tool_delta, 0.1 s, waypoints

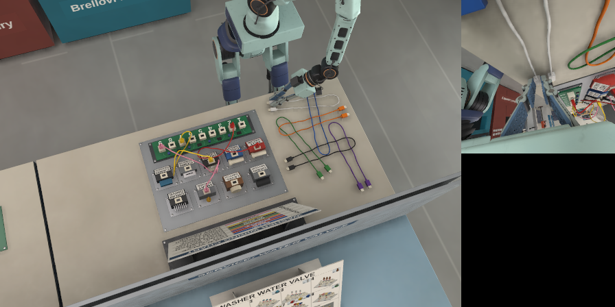R 238 1526 845, -64 77 -9, 14 0 -99, 15. Base. Camera 1550, 3 93 37, 100 -3 0

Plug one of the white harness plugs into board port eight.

R494500492501501501485 B500499500
